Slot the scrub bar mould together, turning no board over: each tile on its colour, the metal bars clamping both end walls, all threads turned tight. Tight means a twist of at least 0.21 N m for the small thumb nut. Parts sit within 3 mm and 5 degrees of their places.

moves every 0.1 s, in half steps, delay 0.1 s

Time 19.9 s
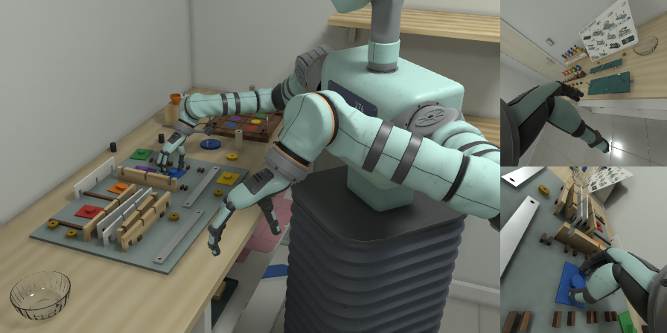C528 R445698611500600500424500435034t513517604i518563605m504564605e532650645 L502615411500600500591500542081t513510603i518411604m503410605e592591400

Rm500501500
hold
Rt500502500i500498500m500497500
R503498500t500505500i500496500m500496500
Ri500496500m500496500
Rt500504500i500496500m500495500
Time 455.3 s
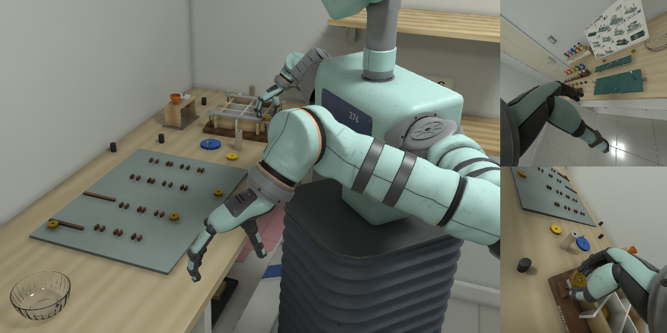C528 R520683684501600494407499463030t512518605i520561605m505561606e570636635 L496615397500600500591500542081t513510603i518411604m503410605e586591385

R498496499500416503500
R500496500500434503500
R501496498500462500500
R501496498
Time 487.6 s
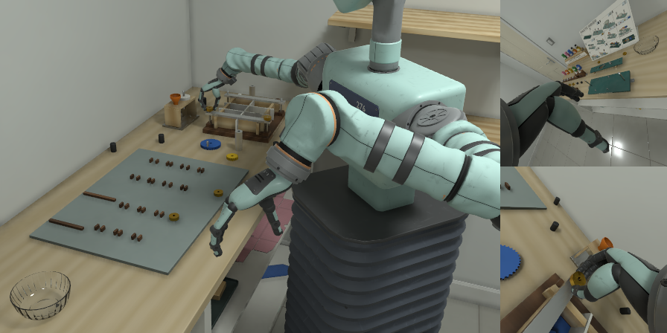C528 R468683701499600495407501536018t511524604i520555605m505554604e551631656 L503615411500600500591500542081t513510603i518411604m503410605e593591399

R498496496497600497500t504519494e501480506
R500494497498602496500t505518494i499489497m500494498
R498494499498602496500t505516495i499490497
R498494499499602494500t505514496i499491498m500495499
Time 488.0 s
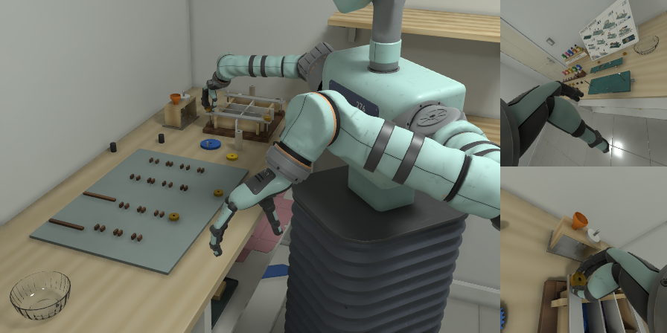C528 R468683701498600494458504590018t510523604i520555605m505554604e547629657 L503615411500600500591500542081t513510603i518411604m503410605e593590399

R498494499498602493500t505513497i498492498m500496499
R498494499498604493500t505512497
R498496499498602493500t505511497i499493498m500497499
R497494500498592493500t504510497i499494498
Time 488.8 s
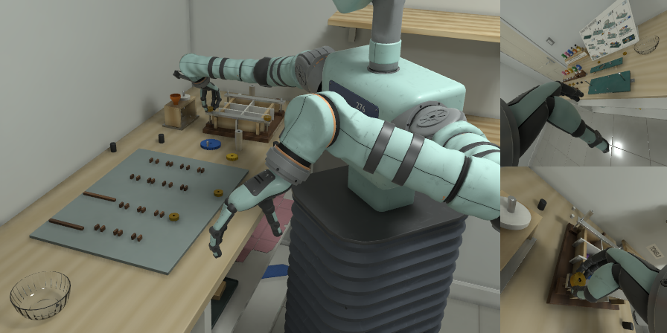C528 R468683701498600496572505570020t511522604i520555605m505554605e517631649 L502615410500600500591500542081t513510603i518411604m503410605e593590399

hold
R500494500497498500500t504511497i499493498m500496498
R500494500499484502500t501504499i499498499m500499500
R501496498499464502500t500499500i500501500m500501500
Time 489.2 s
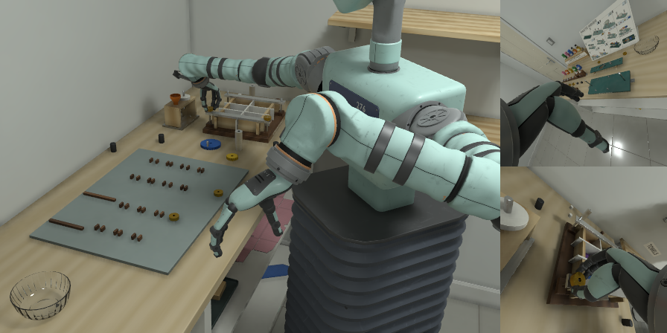C528 R468682701498600496572504569019t511523604i520555605m505554605e516631649 L503615410500600500591500542081t513510603i518411604m503410605e593590399

R501496498499434504500t500499500i500501500m500502500
R500496500499408504500t500498500i500502500m500502500
R501494498501398506500t500497500i500502500m500502500
R501494498501396506500t500496500i500503500m500503500
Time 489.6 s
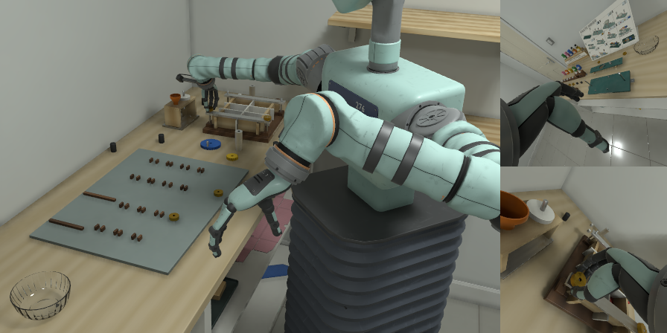C528 R468683701498600495523505597024t511521604i520558605m504557605e536630655 L502615411500600500591500542081t513510603i518411604m503410605e593590399

R501496498502394507500t500497500i500502500m500503500
R501496498502396507500t500499500
R503496500501396506500t501500500
R502496501499396507500m501500500
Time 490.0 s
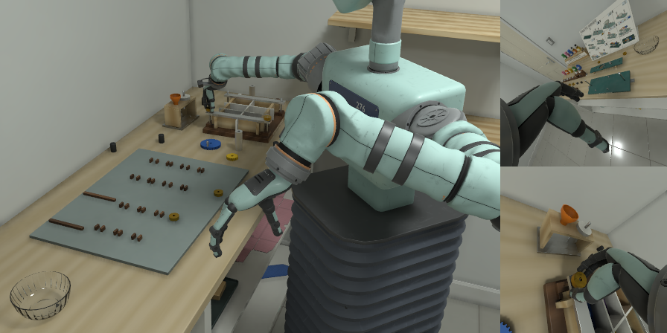C528 R468682700499600495446503584030t511518604i520560605m504560605e551628657 L503615410500600500591500542081t513510603i518411604m503410605e593590399

R500496503499398507500m501500500
R502498501502398507500t501500500
R500498500502396507500
R498498499501398506500
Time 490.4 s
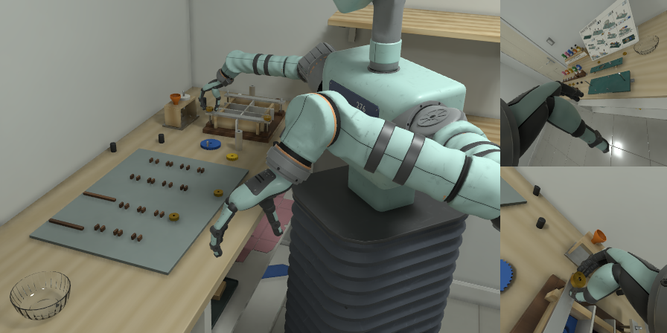C528 R468682701499600495402500521030t512518604i520560605m505560605e547633655 L503615411500600500591500542081t513510603i518411604m503410605e593590399

R498496499501414506500
R498494499502434504500
R501494496502458501500
hold
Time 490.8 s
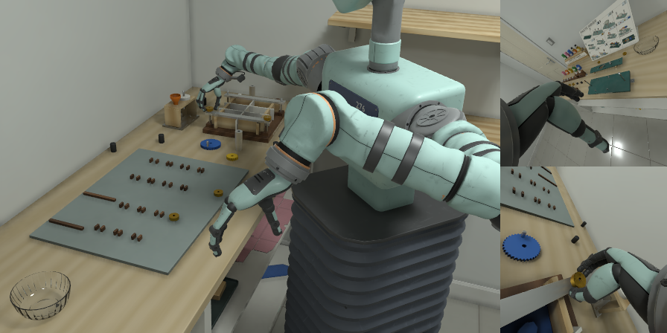C528 R467683701497600494407495463030t512518604i520560605m505560605e524628653 L502615411500600500591500542081t513510603i518411604m503410605e593590399

hold
R504496501501500498500
hold
hold
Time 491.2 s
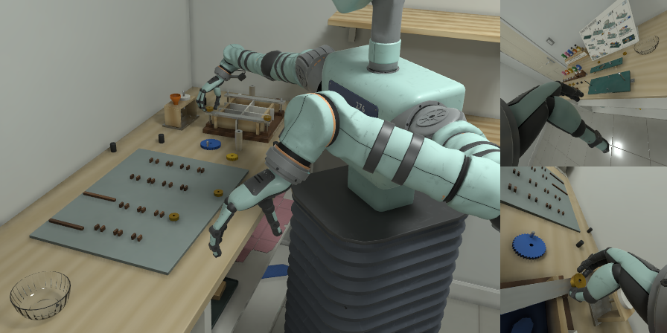C528 R468682700498600495409496459030t512518604i520560605m505560605e522626653 L503615411500600500591500542081t513510603i518411604m503410605e593590399

R503496500500502500500i500499500
R503496500500506500500t500504500i500495500m500496500
R504496501500520500500
R503496503501538498500t500504500i500496500m500496500
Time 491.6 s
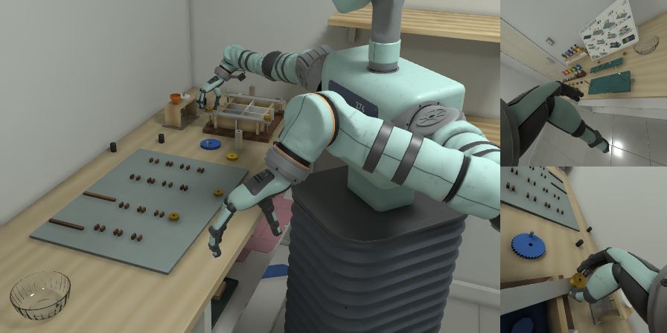C528 R467682701498600495407496463026t512519604i520558605m505559605e529629654 L502615411500600500591500542081t513510603i518411604m503410605e593590399

R504496501500564497500m500499500
R506496499498588496500t502515496i499492498m500494498
R504494498497600497500t504527490i498485495m499488495e589484511
R503494497498602499500t504528488i497483494m499487494
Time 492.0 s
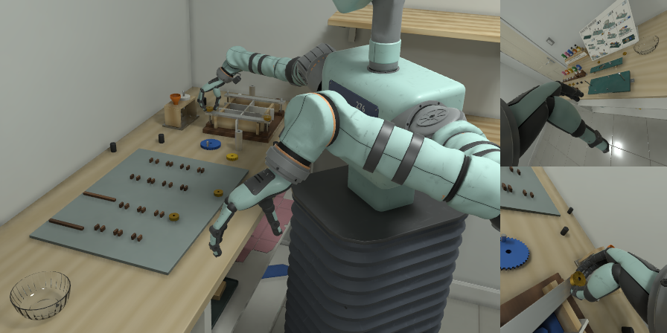C528 R468683701500600495401500517020t512523604i521556606m505556605e549630656 L503615411500600500591500542081t513510603i518411604m503410605e593590399

R500494497498602499500t504526490i497483494m499487495
R500494497498600496500t504523492i497484495m500489496
R500494497498600496500t504520493i498487496m500491497e468488505
R500494500498602496500t504516495i498489497m500493498
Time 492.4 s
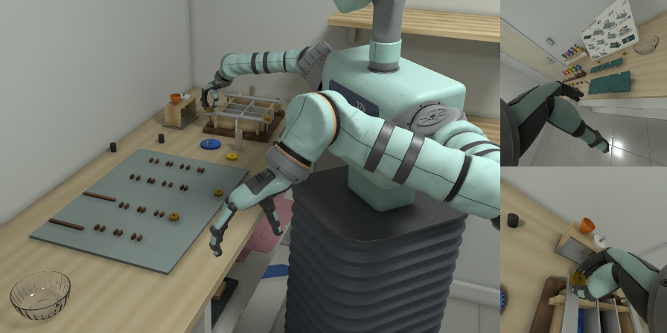C528 R468683701498600494433503575018t511524604i520556605m504554604e552623658 L503615411500600500591500542081t513510603i518411604m503410605e593590399

R500494500499604494500t504512497i498491498m500495499
R500496500499602494500t504509498i499493498m501497499
R500496500499602494500t503507498i499494498m501498499
R500494500498600493500t503506499i499495499m500499500
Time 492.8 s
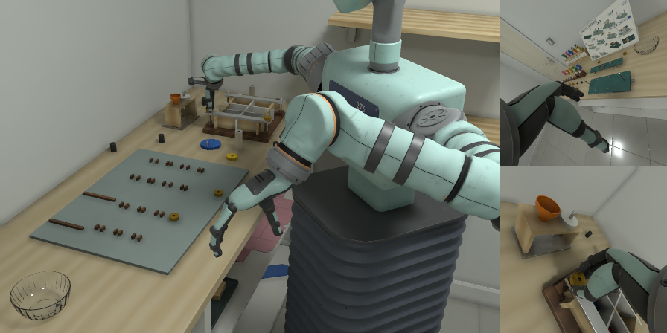C528 R468683701497600495515506599020t512522604i520555605m505554605e534624657 L503615410500600500591500542081t513510603i518411604m503410605e593590399

R500494500498592493500i499496499
R500494500498578493500t503510498i499495499m500498499
R500494500498546496500
R501494498498516499500
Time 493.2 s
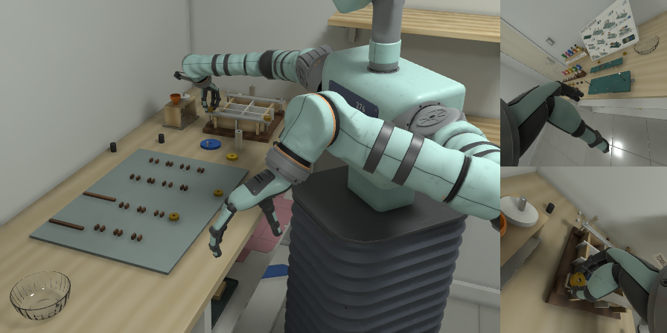C528 R468683701498600495570505571021t511522605i520555605m505555605e517626651 L502615410500600500591500542081t513510603i518411604m503410605e593590399

R503494500
hold
R502494501500498500500t503507498i499496499
R500496500500484500500t501502500i500499500m500499500
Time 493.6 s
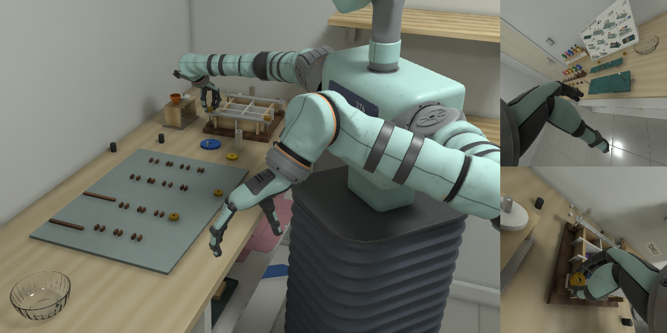C528 R468683701498600495572505569021t511522605i520555606m505555605e517626650 L503615411500600500591500542081t513510603i518411604m503410605e593590399

R501496498500464503500t500499500i500501500m500501500
R503496500500434503500i500501500m500502500
R502496501499408504500t500498500i500502500m500502500
R503496500501398506500t500497500i500502500m500503500
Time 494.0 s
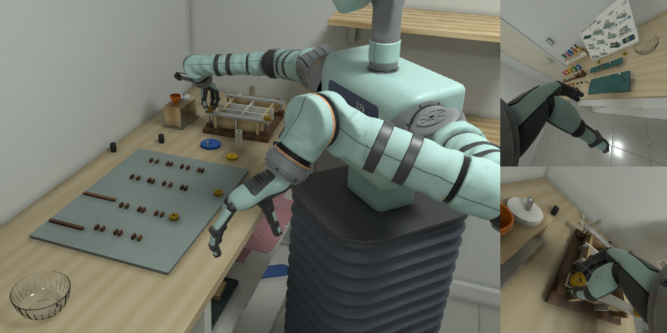C528 R468683701498600495541505591024t511521605i520557606m505557605e531624656 L502615411500600500591500542081t513510603i518411604m503410605e593590399

R501494498502396507500t500496500i500503500m500503500
R501494498502396507500
R503496500502396507500t501499500
R504496501501396506500
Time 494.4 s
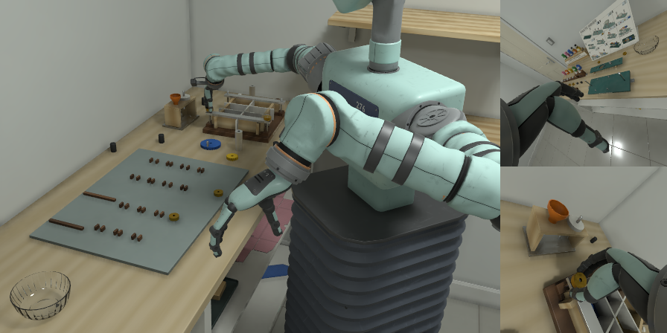C528 R467682700498600495463504593030t511517605i520560606m505560605e549623658 L503615410500600500591500542081t513510603i518411604m503410605e593591399

R503498503501396506500
R503498503502398507500t501501500
R502496504502402507500
R502498501501400506500
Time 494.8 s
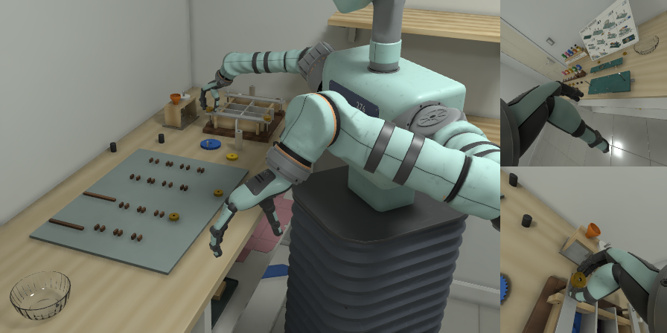C528 R468682701499600495409501540030t512518605i520560606m505560605e551628657 L503615411500600500591500542081t513510603i518411604m503410605e593590399

R498498499501398506500
R497498497502414507500
R500498497502434504500
R503494497502456501500
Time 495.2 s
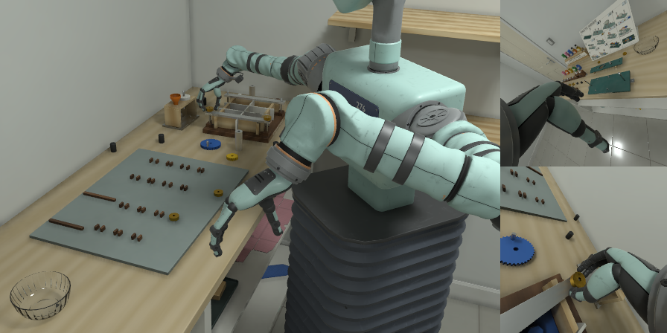C528 R468683701497600495404496473030t512518605i520560606m505560605e530629654 L502615411500600500591500542081t513510603i518411604m503410605e593590399

R503492497503478500500
hold
hold
hold
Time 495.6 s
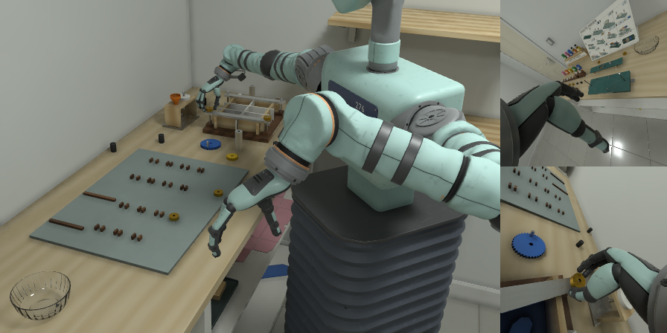C528 R467682701497600495409496459030t512518605i520560606m505560605e523626653 L502615410500600500591500542081t513510603i518411604m503410605e593590399

R503496500500504500500t500505500i500494499m500495500
R501496498500508500500
R502498501498520499500t500505500
R502496501500536497500t501507498m500498499
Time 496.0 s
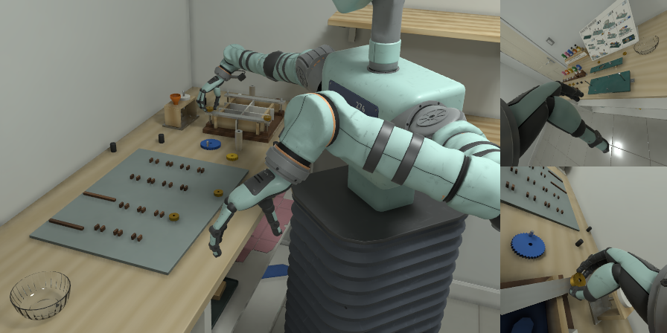C528 R467682701498600495407496464023t512520605i520556605m505556605e528629654 L502615411500600500591500542081t513510603i518411604m503410605e593590399

R503496500500564497500t502520494i499492498m500493497
R504496498498590496500t504530487i498486495m499488494
R503494497497600497500t504528488
R501494496498600499500t505526490i497485495m500489496
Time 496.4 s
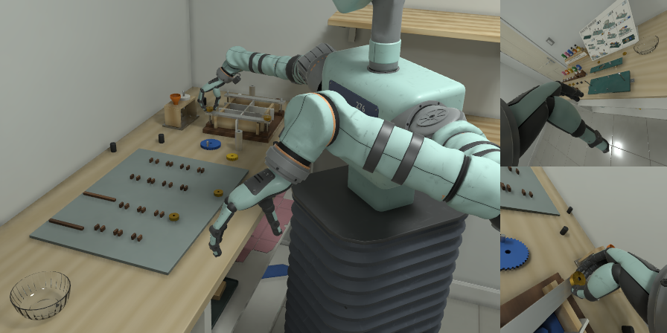C528 R468683701500600495402501518018t511525604i521556605m505554604e550627657 L503615411500600500591500542081t513510603i518411604m503410605e593590399

R499496494500596497500t505524491e520460511
R498494496497596497500t505521493i498487496m500491497e495486503
R497494497497600497500t506517494i498489497m500493497
R497496497498602496500t506515496i498491498m500494498
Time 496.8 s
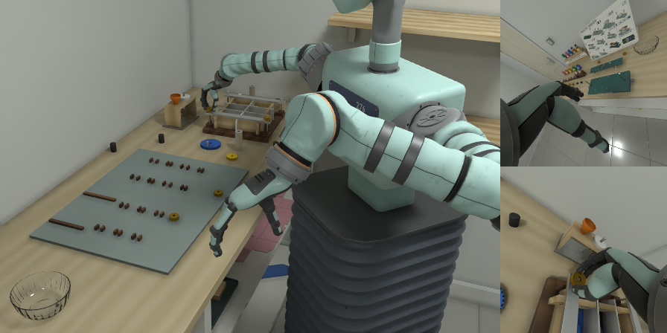C528 R468683701498600494440504580018t510524604i521556605m505554604e550621659 L503615411500600500591500542081t513510603i518411604m503410605e592591399

R498496499499602494500t506513496i498492498m500495498
R498496499498602493500t505512497i499493498m500496499
R497496500498602493500t504511497m500497499
R497494500498602493500t504512497i499492498m500496499
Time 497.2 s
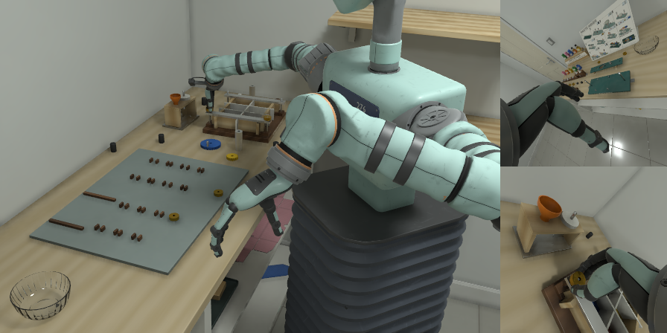C528 R468683701497600495512505599019t512523604i520555605m505554604e534621657 L503615410500600500591500542081t513510603i518411604m503410605e593591399

R497494500497594495500t504514496
R497494500498580496500t505516495
R498494499498550496500
Rt506515496
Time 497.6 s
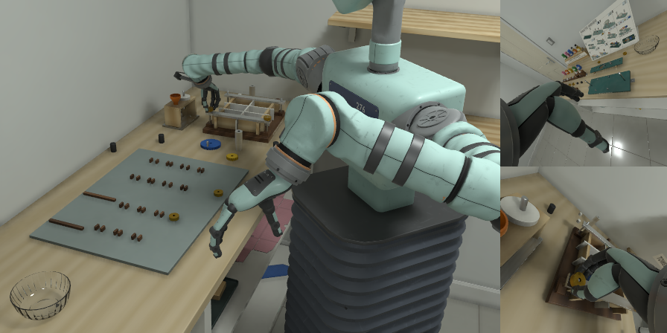C528 R468683701497600496569505572019t510523604i520555605m505554604e517624651 L502615410500600500591500542081t513510603i518411604m503410605e593591399

hold
hold
R502498501500500500500
hold
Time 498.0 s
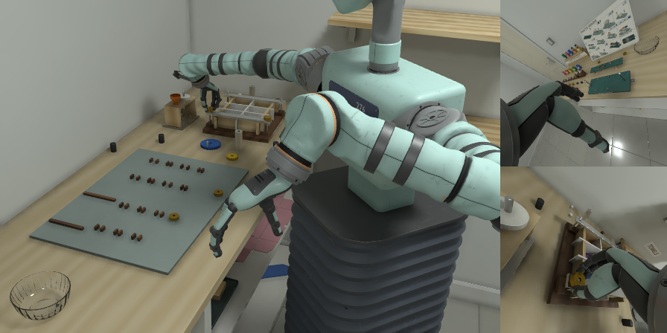C528 R468683700498600496572504569019t511523604i520555605m505554604e517625651 L503615410500600500591500542081t513510603i518411604m503410605e593591399

Rt507514496
hold
Rt506513497i499493498
R500496500497488500500t502506499i499497500m500498500
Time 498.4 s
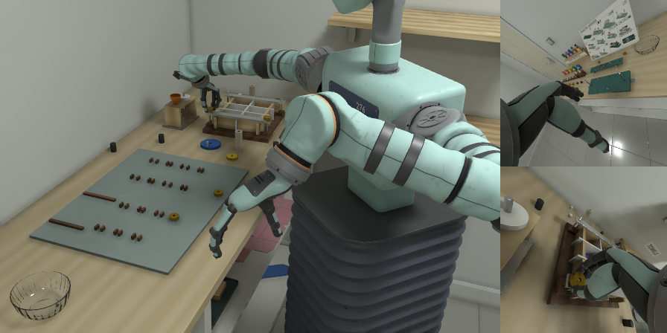C528 R468683700498600497572504569019t511523604i520555605m505554604e517625651 L503615410500600500591500542081t513510603i518411604m503410605e593591399

R499494502496472502500t499500500i500501500m500501500
R497496503497444503500t499499500i500501500
R499496502499414504500t500499500i500502500m500502500
R501496498501400506500t500498500i500502500m500502500
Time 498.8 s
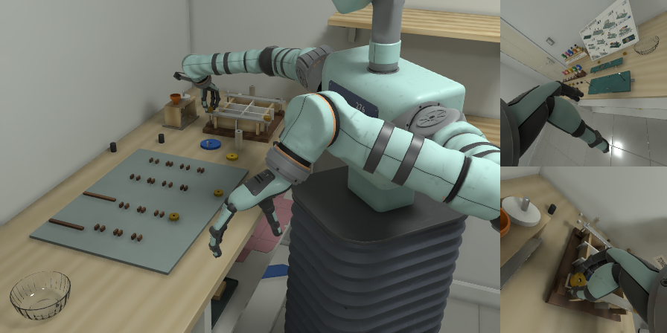C528 R467683701498600496547505588023t511521605i520557605m505556605e529621656 L502615411500600500591500542081t513510603i518411604m503410605e593591399

R501496498501396506500t500497500i500503500m500503500
R501494498501394506500m500503500
R503494500501394506500m500501500
R503494500502396507500t501499500i500501500m500501500
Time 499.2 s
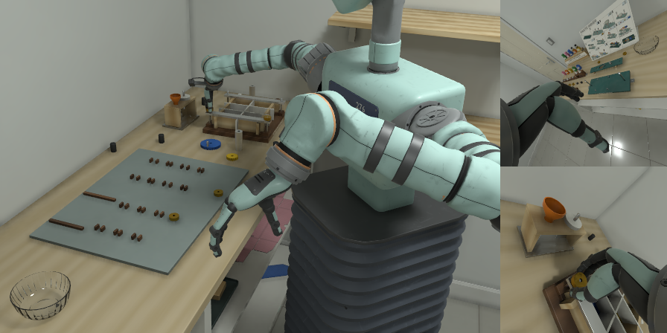C528 R467683700499600495469505595029t511518605i520559605m505559605e547620659 L502615411500600500591500542081t513510603i518411604m503410605e593591399

R502496501502400507500t501500500m500501500
R502496501501402506500t502500500
R502496504501400506500
R500496503502400507500
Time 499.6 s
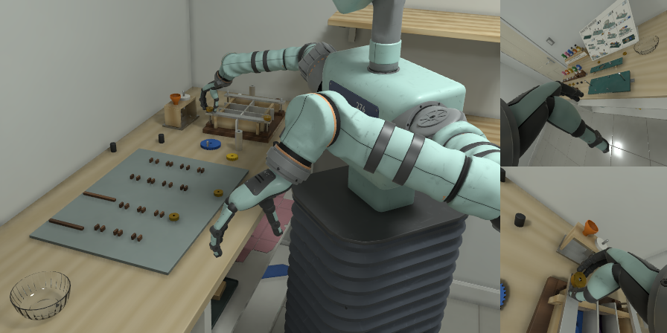C528 R468683700499600495417502555030t512518605i520560605m505560605e552623659 L503615411500600500591500542081t513510603i518411604m503410605e593591399

R500496500502398507500
R498498499501408506500
R497496497502430504500
R500496497503446503500
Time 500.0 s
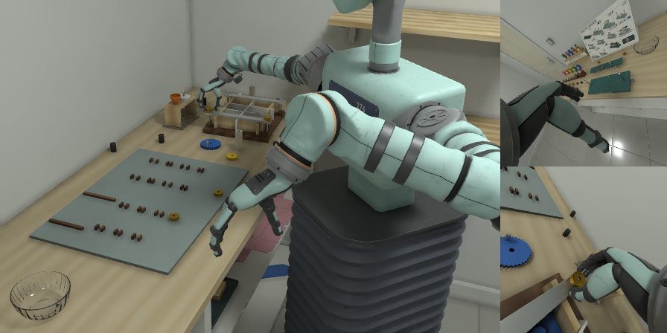C528 R467683701497600495402496479030t513518605i520560605m505560605e533630655 L503615411500600500591500542081t513510603i518411604m503410605e593591399

R503494497502466501500
hold
hold
hold
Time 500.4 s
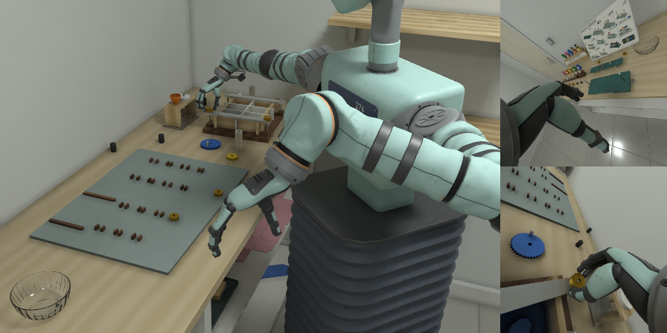C528 R467683701497600495409495459030t513518605i520560605m505560605e521626653 L502615410500600500591500542081t513510603i518411604m503410605e593591399

hold
hold
R503496500500502500500t500505500i500495500m500496501
R503496500500506500500t500506500
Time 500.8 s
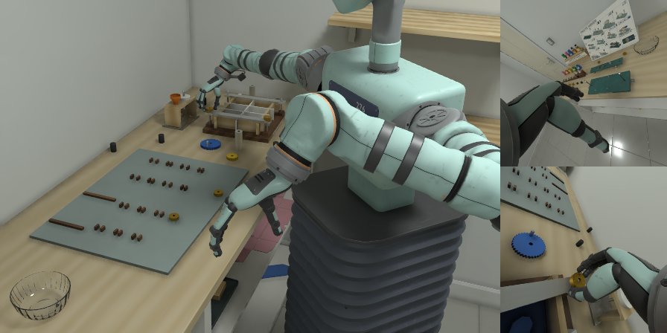C528 R467683701498600495409496460030t513518605i520560605m505560605e522626653 L502615411500600500591500542081t513510603i518411604m503410605e593591399

R503496500498520499500t500506500i500495500m500495500
R504498501500538497500t500507498i499497499
R504496501500564497500t502518494i498492497m500493496
R504496498500588497500t503526490i498488496m500490495
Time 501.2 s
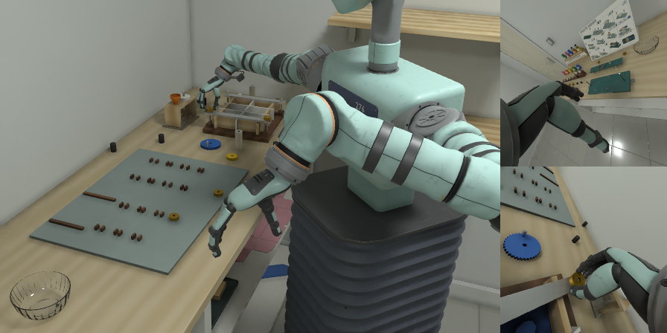C528 R467683701499600495402498481021t512522604i520556605m505555605e539630656 L502615411500600500591500542081t513510603i518411604m503410605e593591399

R503494497498598499500t504522492m500492496
R500494497498596499500i498487496m500492497
R498494496497594497500t504520493e517454511
R498494496497592497500t504519494i498489497m499494498
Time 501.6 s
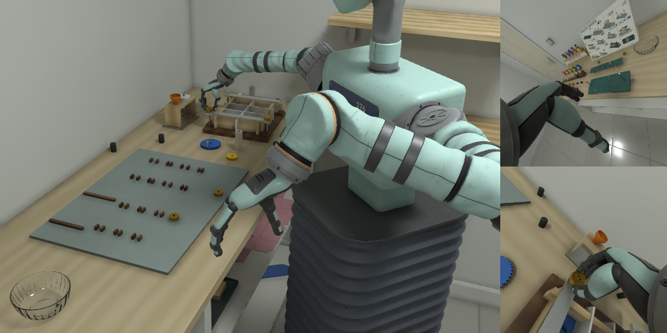C528 R468683701499600495414502551018t511524604i520556605m505554604e552621659 L503615411500600500591500542081t513510603i518411604m503410605e592591399

R498494499498596496500t505517495e475484503
R498494499498600496500t505515496i499491498m500495499
R498494499498602496500t505513496i499492498m500496499
R498494499499602494500t505513496i499493498m500497499
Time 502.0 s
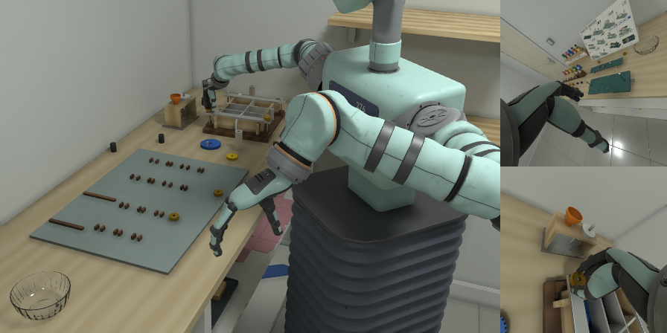C528 R468683701498600494470505595019t511523604i520555605m505554604e543619659 L503615411500600500591500542081t513510603i518411604m503410605e593591399

R497496500499602494500t505511497i499494498m500498499
R497494500498602493500
R499494502497596495500t505513497
R499494502497586495500t505516495i499493498m500496499
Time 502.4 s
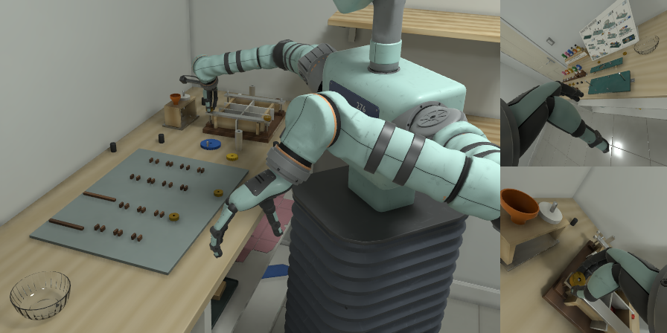C528 R468683701497600495537505593019t511522604i520555605m505554604e529620656 L503615410500600500591500542081t513510603i518411604m503410605e593591399

R499492502498556496500t506518495i499492498
R500494500500522497500
R502494501498506499500t507517495
Rt507516495
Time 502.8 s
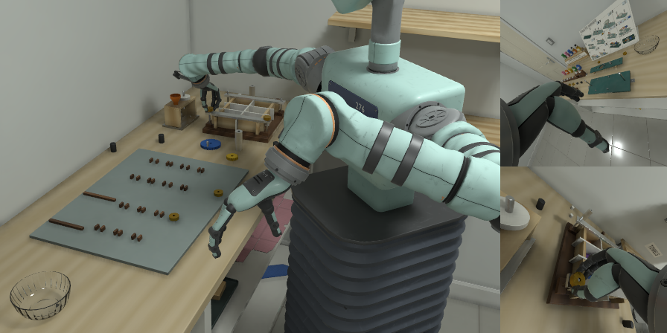C528 R468683701498600496572504569019t511523604i520555605m505554605e516623651 L502615410500600500591500542081t513510603i518411604m503410605e593590399

Rt507515496i498493498
R502498501500500500500t506514496m500497498
Rm500497499
hold
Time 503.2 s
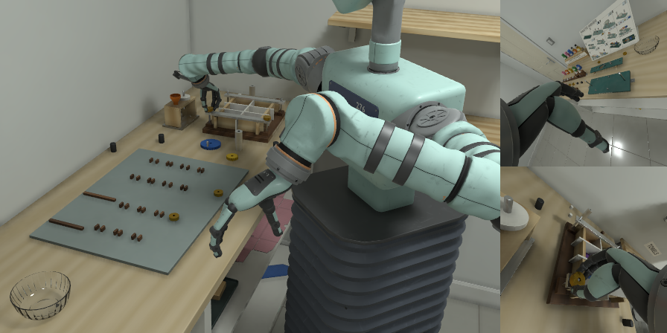C528 R468683701498600497572504569019t512523604i520555605m505554604e516623651 L503615410500600500591500542081t513510603i518411604m503410605e593590399

hold
hold
R502496501497484500500t503507498i500496499m500499499
R500494503497462500500t500501500i501500500m500500499
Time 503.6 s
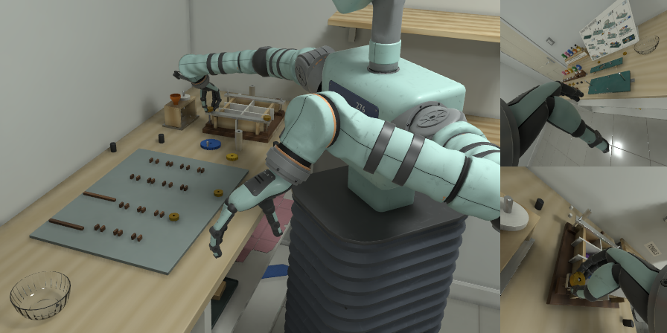C528 R468683701498600496569504573019t512522604i520555605m505554604e518623652 L502615410500600500591500542081t513510603i518411604m503410605e593590399

R500494503497434503500t500499500i500501500m500501500
R500496500499408504500t500499500i500502500m500502500
R501496498501396506500t500499500i499502500m500503501
R501494498499396507500t500498500i500503500m500503500
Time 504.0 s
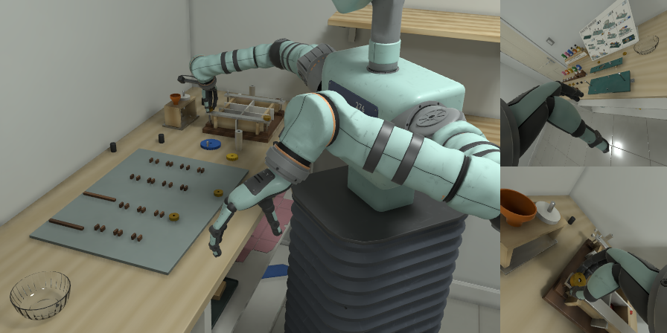C528 R468683701499600495523505597024t512520605i520557605m505556604e530618657 L502615411500600500591500542081t513510603i518411604m503410605e593590399

R501494498501396506500t500497500i500503500m500503500
R503494500502396507500i500502500
R502494501502400507500t500499500i500501500
R502496501501402506500i500499500
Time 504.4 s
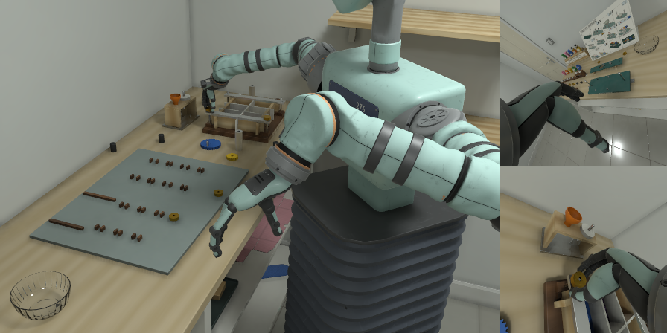C528 R468683701499600495439503579030t512518605i520560605m505559605e550618659 L503615411500600500591500542081t513510603i518411604m503410605e593591399

R502496501501404506500
R500496503502406507500m500501500
R500498503501404506500i500501500m501501501
R500498500501398506500t501500500
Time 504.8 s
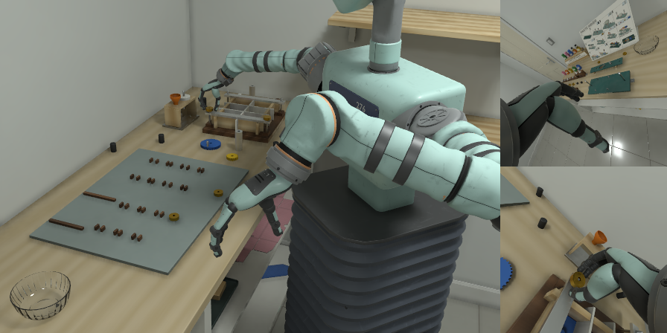C528 R468683701499600495402500518030t512518605i520560605m505560605e548628657 L503615411500600500591500542081t513510603i518411604m503410605e593591399

R500498497502412507500
R500496497502440504500
R500494500502456501500
R501494498502466501500
